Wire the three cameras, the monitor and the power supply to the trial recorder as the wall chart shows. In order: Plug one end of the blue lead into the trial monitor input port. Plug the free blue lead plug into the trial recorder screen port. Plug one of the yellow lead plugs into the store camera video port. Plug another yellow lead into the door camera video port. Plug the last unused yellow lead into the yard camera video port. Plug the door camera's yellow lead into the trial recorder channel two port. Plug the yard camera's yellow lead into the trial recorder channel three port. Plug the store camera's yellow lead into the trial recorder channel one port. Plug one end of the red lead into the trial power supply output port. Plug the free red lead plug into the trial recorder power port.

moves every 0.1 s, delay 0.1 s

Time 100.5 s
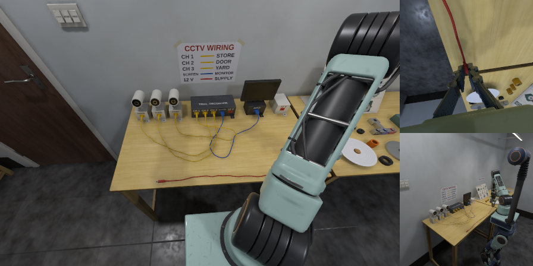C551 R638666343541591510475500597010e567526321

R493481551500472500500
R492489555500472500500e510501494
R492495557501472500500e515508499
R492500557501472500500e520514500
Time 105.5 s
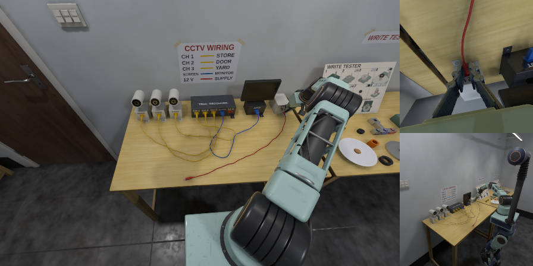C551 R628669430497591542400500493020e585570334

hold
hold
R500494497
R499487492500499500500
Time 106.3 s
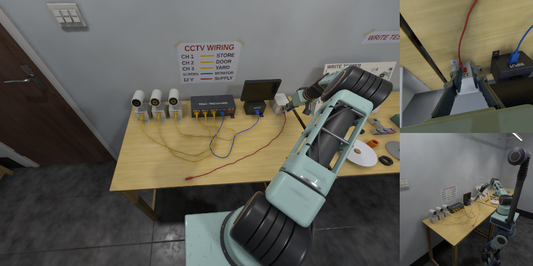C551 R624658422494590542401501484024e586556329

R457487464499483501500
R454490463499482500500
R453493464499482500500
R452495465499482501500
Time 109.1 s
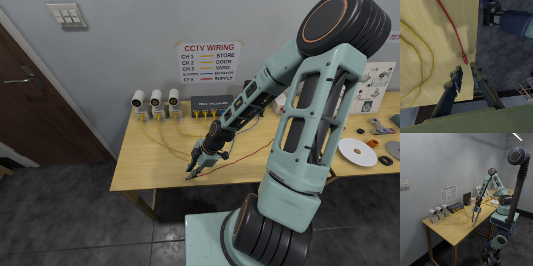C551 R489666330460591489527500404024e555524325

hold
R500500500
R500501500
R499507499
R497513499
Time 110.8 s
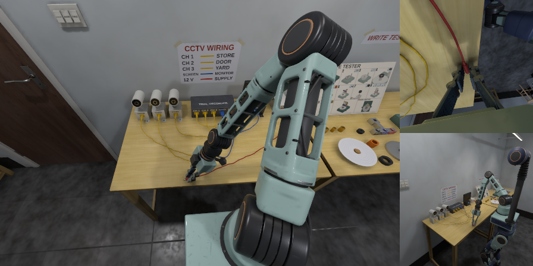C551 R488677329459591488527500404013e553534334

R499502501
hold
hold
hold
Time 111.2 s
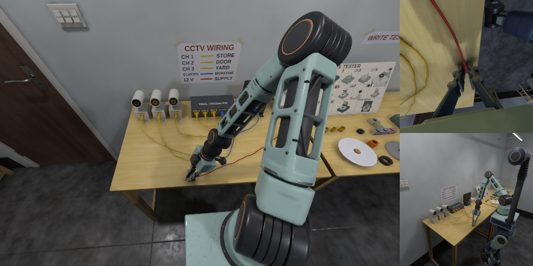C551 R488677329459591488527499404011e553534334

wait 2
R500494501500503500500
R501483502500506500500
R503466503500510500500
R506454506500515500500
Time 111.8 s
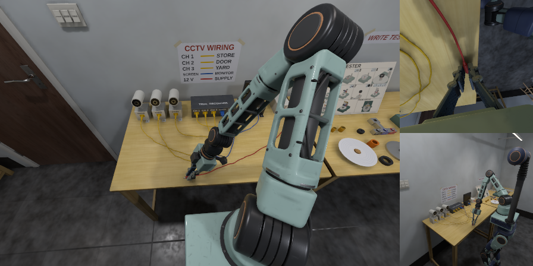C551 R489672330459591491521499402011e554530331

R512448512500520501500
R517448519500522501500e511461438
R523455527500522501500e503469444
R528461534499522501500
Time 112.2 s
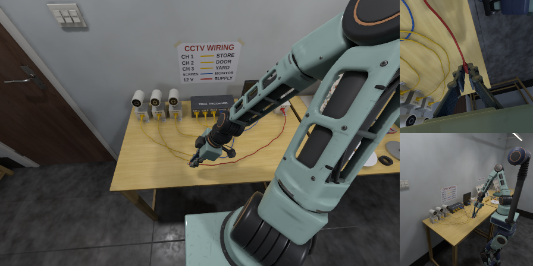C551 R495650336459591504491500400011e557512308

R533470541499523501500
R535479545500523501500
R536489548500523500500
R537495549501523500500
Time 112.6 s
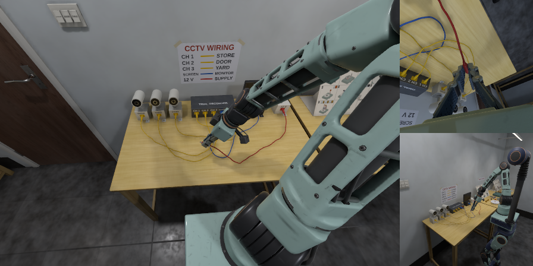C551 R509638354461591517457499410011e556505293

R536502549501523500500
R536507550500524499500
R535512550500524499500
R533516550501523499500
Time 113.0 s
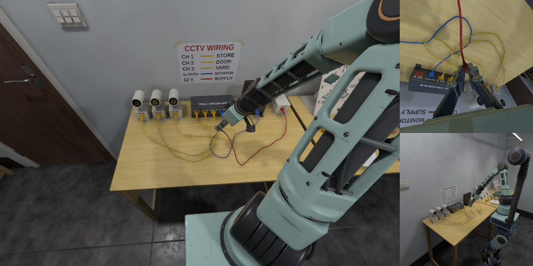C551 R525640376470591529429499429011e557507299

R532521550501523499500
R529524548501523499500
R527528548501524499500
R524531546501523499500
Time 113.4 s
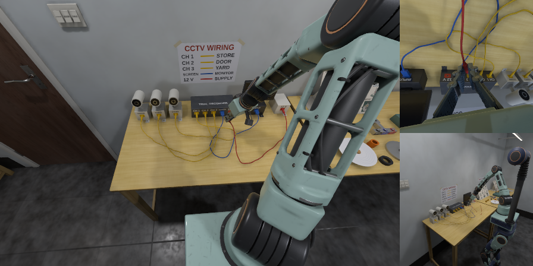C551 R539649397482591538409499458011e556515314

R519533542501521499500
R514533537501519500500
R508528529501515500500
R504522520500510499500
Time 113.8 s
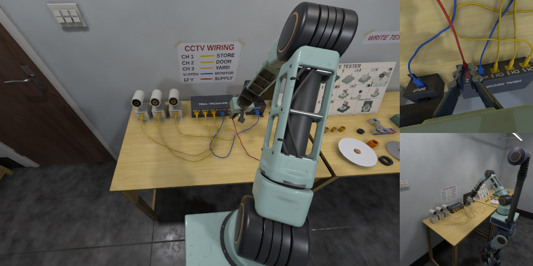C551 R547663414494591542401499487011e548528331

R501515511500505499500
R500508505
R501503502
hold
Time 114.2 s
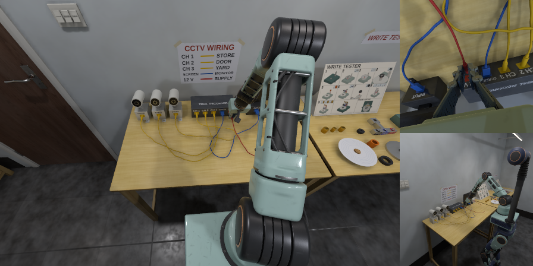C551 R548668419497591542400500493011e544534337

hold
hold
R500499504500501500500
R500498509
R499498510500501500500
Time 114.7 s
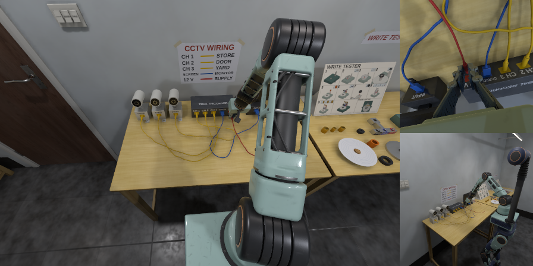C551 R548669420497591542400500494011e543535337

R499499509
R500499508
R500500507
R500500506
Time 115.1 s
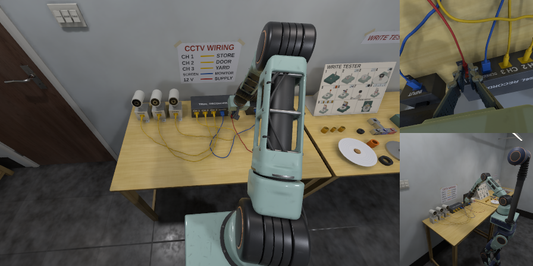C551 R548668424498591542400500494011e541537339

R499500506
hold
R499499505
hold
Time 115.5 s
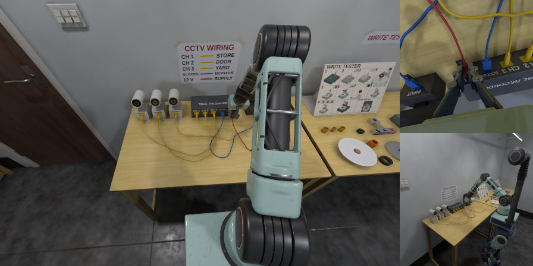C551 R548668425498591541400500495011e540538340

hold
R499499506
R498499509
R498499511
R498499512502500500500
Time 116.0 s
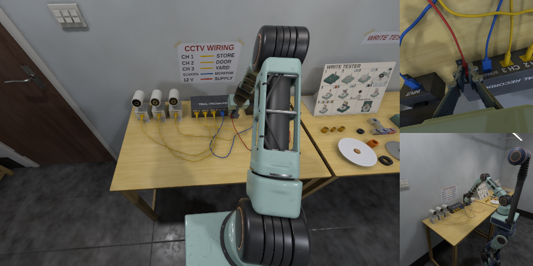C551 R548668426498591541400500495011e540538341

R498499511
hold
hold
R499499505
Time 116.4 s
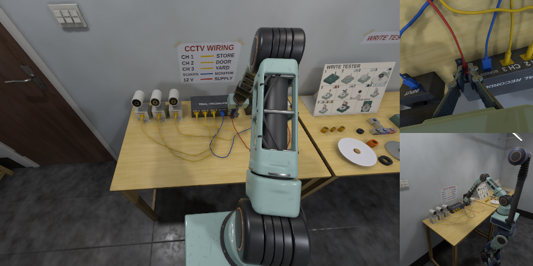C551 R548668427498591540400500495011e539539341

R499499501
R499499499
R499500498
hold
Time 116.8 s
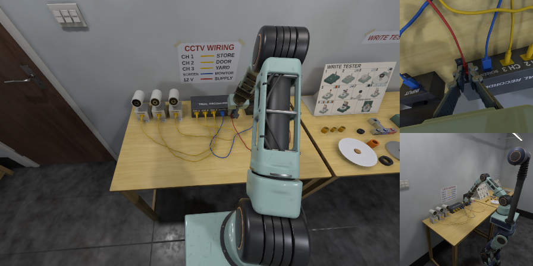C551 R548668426498591542400500495011e540538340

hold
R499499499500500500513
hold
hold
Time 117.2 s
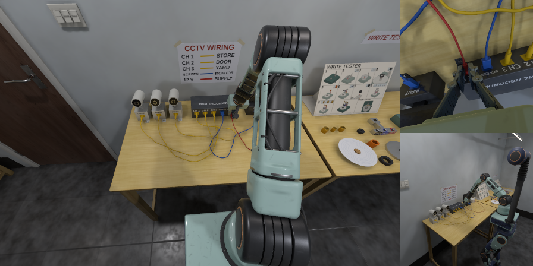C551 R547669426498590543400500495013e540538340

hold
hold
hold
R501495496
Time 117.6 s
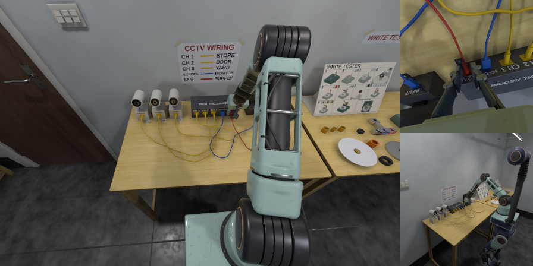C551 R547668426498590543400500495024e540538340

R501488490
R501476480
R502465470
R504460461
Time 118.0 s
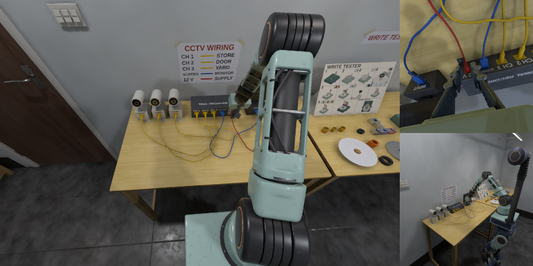C551 R548661420498590543400500495024e541532335

R504458455
R504460453
R504461453
R504465457
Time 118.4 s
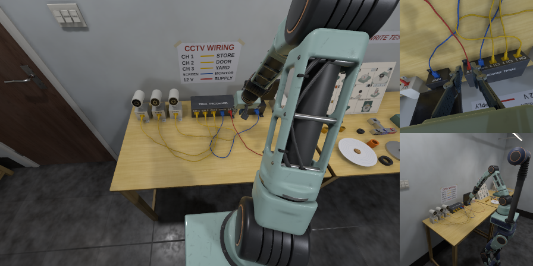C551 R549643400498590543400500495024e542514317

R503471464
R502480475
R501489487
R500497495
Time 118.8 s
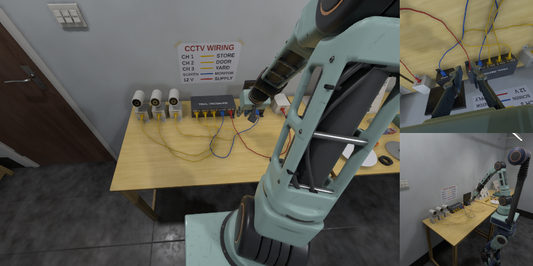C551 R550631387498590543400500495024e540504299

R500499499
hold
hold
hold
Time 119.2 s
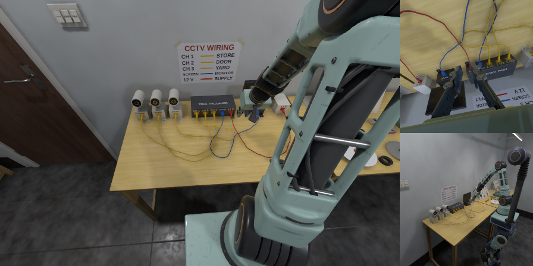C551 R550631386498590543400500495024e539503298

hold
hold
hold
hold
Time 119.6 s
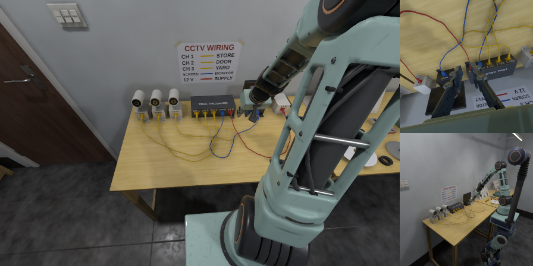C551 R550631386498590543400500495024e539503298

done
